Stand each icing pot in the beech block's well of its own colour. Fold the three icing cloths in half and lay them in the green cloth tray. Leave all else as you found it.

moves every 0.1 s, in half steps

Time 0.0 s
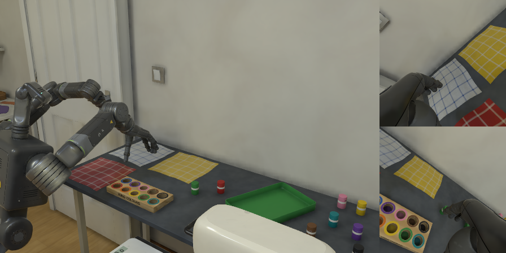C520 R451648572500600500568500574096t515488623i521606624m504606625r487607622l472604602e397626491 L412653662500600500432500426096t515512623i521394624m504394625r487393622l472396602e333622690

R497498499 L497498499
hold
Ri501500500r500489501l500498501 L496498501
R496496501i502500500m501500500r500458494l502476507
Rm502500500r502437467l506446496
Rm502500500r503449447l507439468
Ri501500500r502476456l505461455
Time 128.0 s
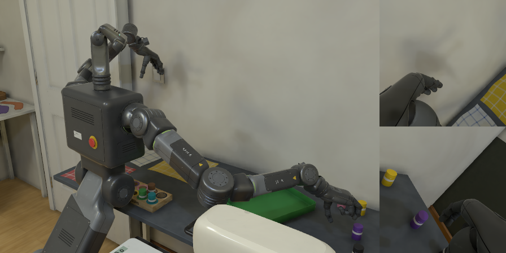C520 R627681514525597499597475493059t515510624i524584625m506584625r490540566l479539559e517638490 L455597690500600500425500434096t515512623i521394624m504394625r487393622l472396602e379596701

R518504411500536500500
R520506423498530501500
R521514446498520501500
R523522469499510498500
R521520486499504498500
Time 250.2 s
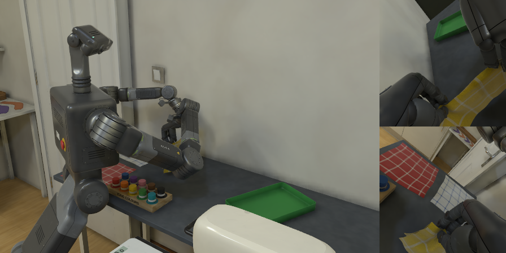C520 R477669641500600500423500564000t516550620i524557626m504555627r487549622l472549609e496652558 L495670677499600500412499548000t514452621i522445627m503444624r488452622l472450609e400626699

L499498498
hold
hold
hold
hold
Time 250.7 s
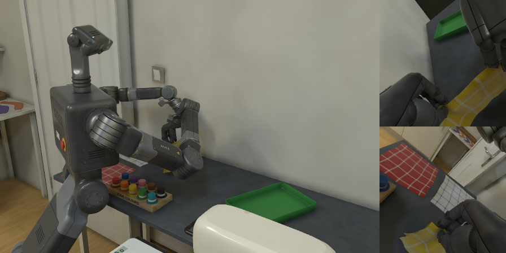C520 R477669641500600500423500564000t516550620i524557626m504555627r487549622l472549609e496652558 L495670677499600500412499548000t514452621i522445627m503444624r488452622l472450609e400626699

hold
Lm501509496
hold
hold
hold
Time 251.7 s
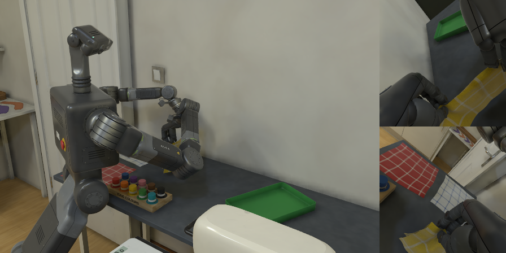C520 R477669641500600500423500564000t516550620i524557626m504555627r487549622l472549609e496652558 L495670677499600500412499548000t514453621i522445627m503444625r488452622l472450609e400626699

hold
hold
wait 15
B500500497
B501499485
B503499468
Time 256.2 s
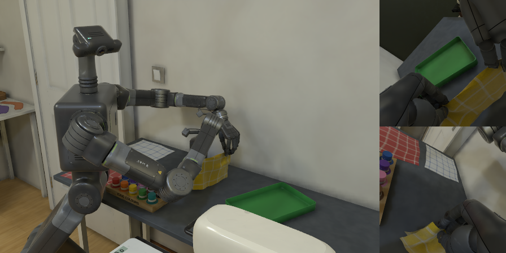C520 R507669599500600500461500592000t516550620i524557626m504555627r487549622l472549609e486652517 L540670623499600501444499583000t514453621i522445627m503445625r488452622l472450609e465626686

B501499482
B502500483
B502500483
B501499483
B501499483
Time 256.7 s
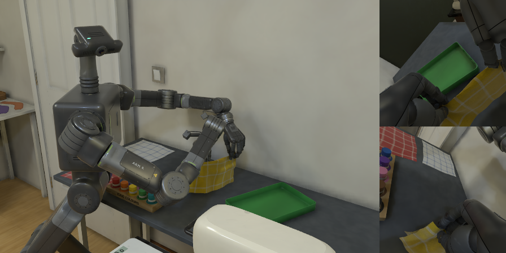C520 R510669593500600500467500594000t516550620i524557626m504555627r487549622l472549609e483652511 L544670615499600501449499586000t514453621i522445627m503445624r488452622l472450609e473626682

B501499483
B501500484
B501500485
B502499486
B501499487
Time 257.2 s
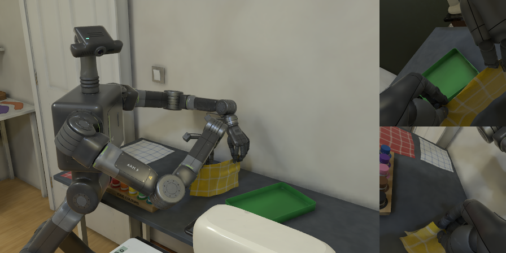C520 R511669586500600500473500596000t516550620i524557626m504555627r487549622l472549609e480652507 L547670606499600501454499589000t514453621i522445627m503445625r488452622l472450609e480626677

B501500488
B501500489
B501499490
B501499491
B501500493
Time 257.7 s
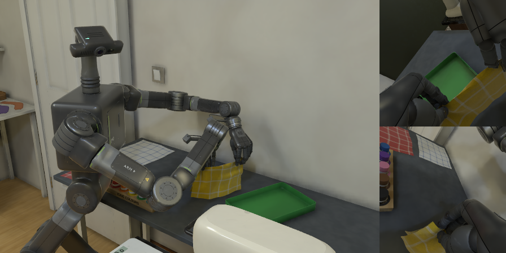C520 R513669582500600500477500597000t516550620i524557626m504555627r487549622l472549609e478652504 L549670600499600501458499591000t514453621i522445627m503445625r488452622l472450609e485626674

B500500495
B500500496
hold
hold
hold
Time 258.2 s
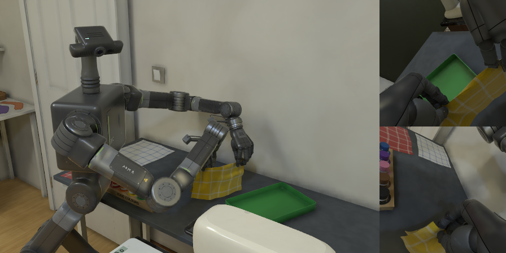C520 R513669580500600500478500598000t516550620i524557626m504555627r487549622l472549609e478652503 L549670598499600501459499591000t514453621i522445627m503445625r488452622l472450609e486626673

hold
hold
hold
hold
hold
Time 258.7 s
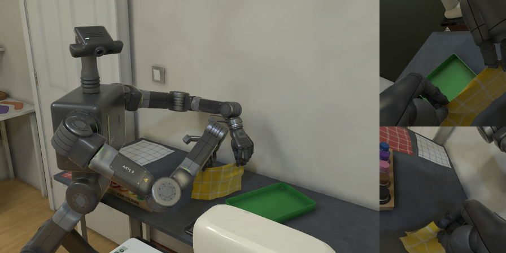C520 R513669581500600500478500598000t516550620i524557626m504555627r487549622l472549609e478651503 L549670598499600501459499591000t514453621i522445627m503445625r488452622l472450609e486626673

hold
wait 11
R504496499499500498500 L504496499499498498500
R513494500499498496500 L513492500499498496500
R523490500497498492500 L524488502498496494500
R532488501495498491500 L533486503497494492500
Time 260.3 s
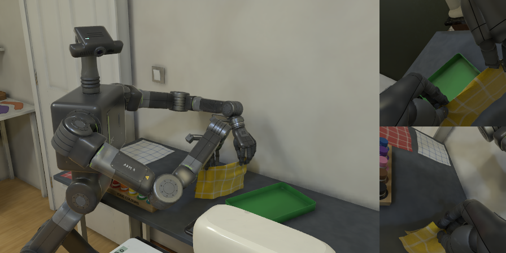C520 R517667581503600498477503597000t516550620i524557627m504555627r487549622l472549609e479649504 L554668598502600500457501590000t514453621i522445627m503445624r488452622l472450609e487626673

R543486502494496489500 L542484504499494490500
R551482501495496487500 L550480504497492486500
R557482499495496485500 L556480502495490487500
R558484497492496484500e521454512 L559482500495490487500
R558488490492496484500e522448503 L559486494497490486500
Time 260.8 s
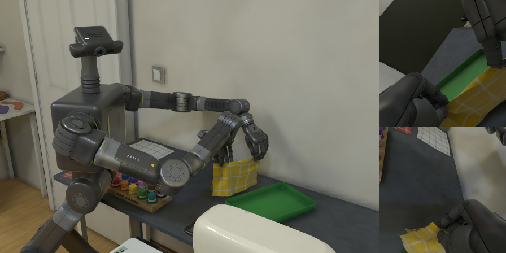C520 R532664581516598492474512596000t516550620i524557627m504555627r487549623l472549609e485640509 L569664599513599497450509586000t514453621i522445627m503445624r488452622l472450609e490626669

R559492486492496484500e518448498 L557488488497490486500
R559496479492498484500e516452497 L557492482498492488500
R557496474492498484500e513460500 L557496476498492488500
R552498467493498486500 L553500469498492488500
R548500462491498486500 L549500464496492489500
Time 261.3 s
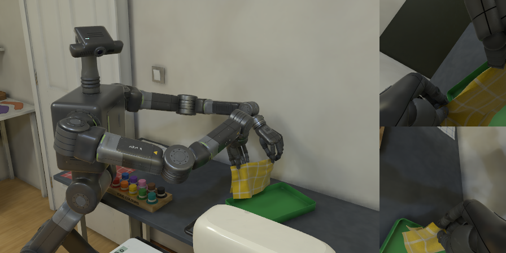C520 R548664574528595486473522594000t516551620i524558627m504555627r487549623l472549609e489628509 L584664593523597496445516582000t514453621i522445627m503445624r488452622l472450609e496626658

R542502456491500486500 L544500457496494489500
R537500449492500488500 L538500451494496489500
R533502442492498490500 L532502446492498490500
R530502441492498490500 L530502445492498490500
R526502442492500490500 L526502446493498492500
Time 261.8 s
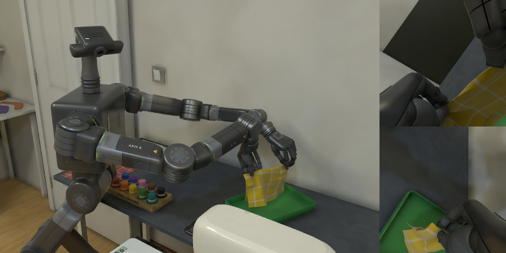C520 R559665561537590479475532591000t516551620i524558627m504555627r487550623l472549609e489626506 L595665580531594491445526579000t514453622i522444627m503445624r488452622l472450609e501628645

R524502447493500492500 L523500450495498491500
R518500455494498494500 L519500457495500493500i497524489
R513500464495498493500 L516500467496500495500
R508498474496500495500 L509498478496500495500
R505498483 L504498486
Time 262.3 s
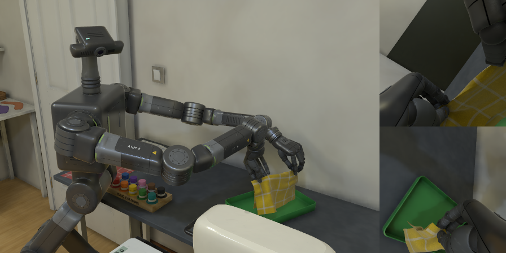C520 R564665551542587475476537590000t516551620i524558627m504555627r487550623l472549609e489625502 L600665570536592487446532578000t515453622i523445627m503445625r488452622l472450609e503629634

hold
hold
R496498499499500498500
hold
hold
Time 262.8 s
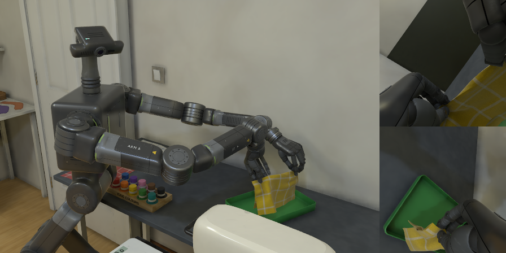C520 R564665551542587475476538589000t516551620i524558627m504555627r487550623l472549609e489625501 L600665570536592487446532578000t515453622i523445627m503445625r488452622l472450609e503629633

hold
hold
hold
hold
hold
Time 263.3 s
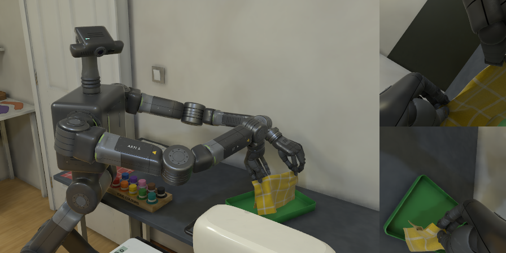C520 R564665551542587475476538589000t516551620i524558627m504555627r487550623l472549609e489625501 L600665570536592487446532578000t515453622i523445627m503445625r488452622l472450609e503629633

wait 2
R500496500 L501498502 B499499500
R504496505 L505498507 B498497500
R505496509 L505496509 B496495500
R505498509 L505494509 B495493500
R504498505 L505496507 B496494500
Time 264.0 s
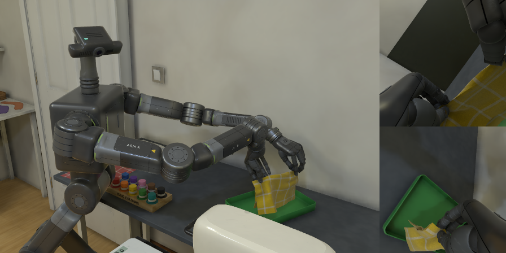C520 R564665551542587475476538589000t516551620i524558627m504555627r487550623l472549609e488624503 L600665570536592487446532578000t515453622i523445627m503445625r488452622l472450609e501628630

R501496502 L501496504 B498496500
hold
hold
hold
hold
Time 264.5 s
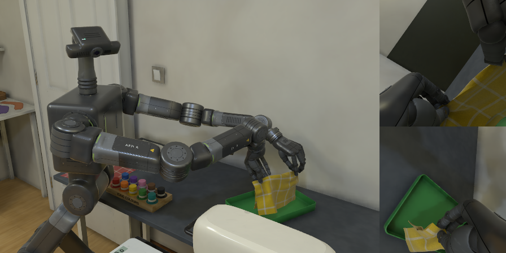C520 R564665551542587475476537589000t516551620i524558627m504555627r487550623l472549609e487623503 L600665570536592487446532578000t515453622i523445627m503445625r488452622l472450609e501628628

hold
hold
hold
hold
R497498499
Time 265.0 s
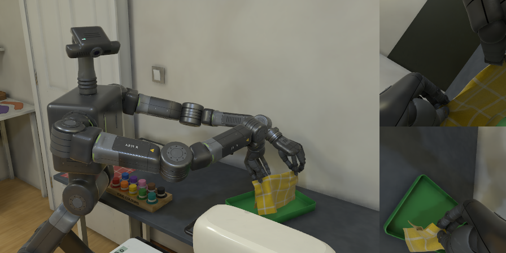C520 R564665551542587475476538589000t516551620i524558627m504555627r487550623l472549609e487623503 L600665570536592487446532578000t515453622i523445627m503445625r488452622l472450609e501628629

hold
R496498499500500500500
R496498499499500503500 L496498499
R496500499499502503500 L494500500
R494500502499504504500 L492502503499500503500
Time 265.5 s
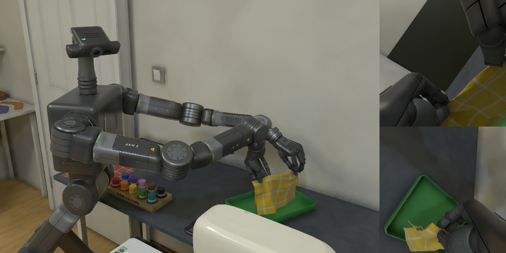C520 R564665551541587474475538589000t516551620i524558627m504555627r487550623l472549609e487623504 L600665570536592487446532578000t515453622i523445627m503445625r488452622l472450609e501628629

R493502505498504507500 L493502505
R493502505496504508500 L493504505499502503500
R493504505496504508500e504484522 L491504503497502503500
R493504505497506510500e502478525 L491504503
R494504502497506510500e501480527 L491504503499500503500
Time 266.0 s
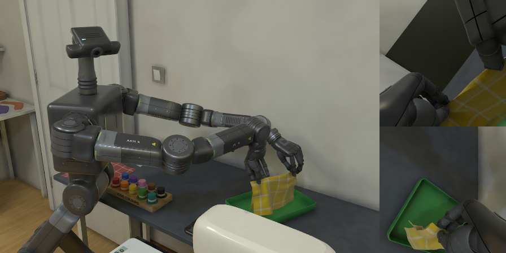C520 R563667552533590470476538589000t516551620i524558627m504555627r487549623l472549609e488619510 L599667571534593485446532578000t515453622i523445627m503445625r488452622l472450609e500629630

R495504504498504507500 L492504503499500503500
R494504502498504505500 L492504503499500503500
R494500502499502504500 L494502502499502503500
R494500500499502504500e500486519 L494500502
Re503484514 L494500500
